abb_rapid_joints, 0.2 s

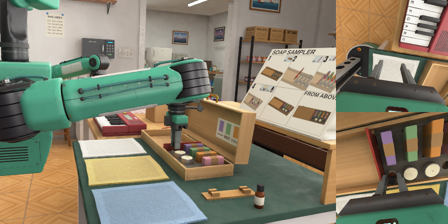R joints 102 10 -103 86 -78 80 -106, 587 50 60, 1 0 -100, -1 -100 0, 28. L joints 112 89 -92 137 105 -103 -42, 346 393 145, 0 0 -100, 100 -1 0, 51. Torso joints 453. Base. Camera 153 -957 379, 36 92 -17, 93 -36 5
T_ROB_R: MoveAbsJ [101.8,9.6,-103.1,85.7,-78.2,79.5,-105.6], vmax, fine, tool0;
T_ROB_R: g_MoveTo 28.0;
T_ROB_L: MoveAbsJ [112.0,89.5,-91.6,136.7,105.0,-103.4,-41.8], vmax, fine, tool0;
T_ROB_L: g_MoveTo 50.8;
Set_torso [453.5];
Set_base [0.0,0.0,0.0];

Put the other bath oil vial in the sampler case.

T_ROB_R: MoveAbsJ [102.2,9.7,-102.7,85.7,-77.8,80.1,-105.8], vmax, fine, tool0;
Set_base [-0.1,0.0,0.0];
